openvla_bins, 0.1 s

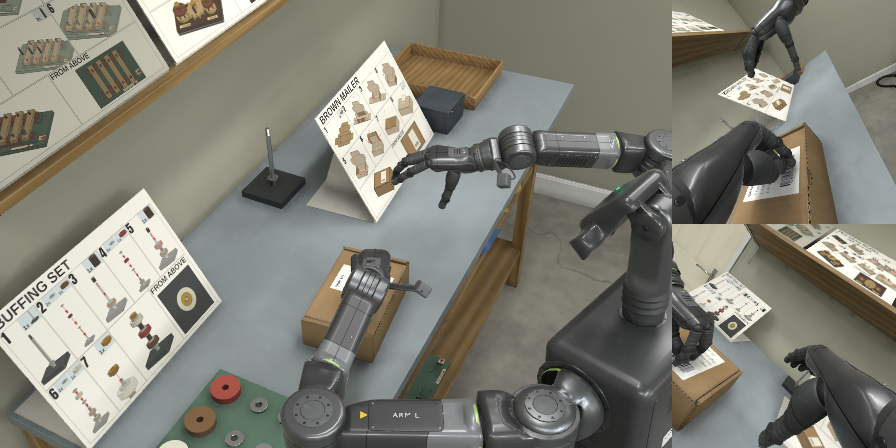R 178 -69 1611, -50 63 60, -86 -45 -24, 96, tips 15 -13 123, 21 106 124, 4 106 125, -13 107 122, -27 101 104. L 91 124 1556, 7 50 86, -9 86 -50, 0, tips 14 -55 120, 24 -48 123, 3 -48 125, -12 -51 122, -27 -53 109. Base. Camera 1177, -4 -77 -64

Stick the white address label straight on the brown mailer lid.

128 128 128 128 128 128 255 128 128 128 128 128 128 128 128 128 128 128 128 128 128 128 128 129 129 128 128 128 0 128 128 128 128 128 128 128 128 128 128 128 128 128 128 128 128 128 128
